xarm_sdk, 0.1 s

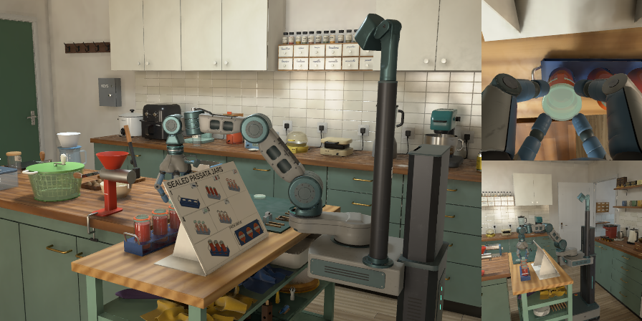R 655 191 146, 0 0 -100, 76 65 0, 51, tips 0 -35 157, 36 0 157, 0 35 157, -35 0 157. Base. Camera -393 1576 578, 49 -86 -17, -87 -49 1
arm.set_servo_cartesian([655.1, 190.9, 146.0, -179.9, 0.1, 130.9])
arm.set_gripper_position(272)
arm.move_thumb(0.0, -35.4, 157.2)
arm.move_index(35.9, 0.0, 157.4)
arm.move_middle(0.0, 34.9, 157.3)
arm.move_ring(-34.6, 0.0, 157.4)
base.move(0.0, 0.0, 0.0)

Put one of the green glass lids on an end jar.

arm.set_servo_cartesian([655.1, 189.6, 138.9, -179.9, 0.1, 130.9])
arm.set_gripper_position(193)
arm.move_thumb(0.0, -30.7, 155.9)
arm.move_index(27.9, -1.0, 155.3)
arm.move_middle(1.0, 27.0, 154.7)
arm.move_ring(-27.4, -1.0, 155.3)
